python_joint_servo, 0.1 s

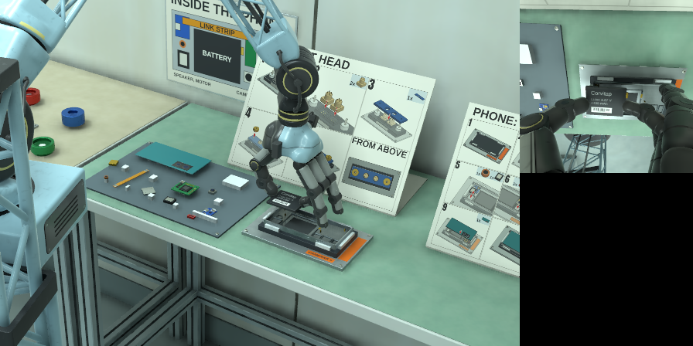R joints 13 50 -31 109 45 34 35, 567 -374 64, 1 0 -100, -32 -95 -1, 53, tips 0 -40 163, 30 97 176, 0 37 164, -30 96 176. Torso joints 573. Camera -920 -647 975, 85 19 -49, 24 -97 3
arm.servo_j([0.222, 0.865, -0.541, 1.894, 0.790, 0.599, 0.615])
arm.gripper.move(0.053)
arm.move_thumb(0.000, -0.040, 0.163)
arm.move_index(0.030, 0.097, 0.176)
arm.move_middle(0.000, 0.037, 0.164)
arm.move_ring(-0.030, 0.096, 0.176)
torso.move(0.573)

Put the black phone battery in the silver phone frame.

arm.servo_j([0.275, 0.873, -0.533, 1.897, 0.784, 0.586, 0.562])
arm.gripper.move(0.038)
arm.move_thumb(0.000, -0.034, 0.162)
arm.move_middle(0.000, 0.029, 0.162)
arm.move_ring(-0.030, 0.095, 0.176)
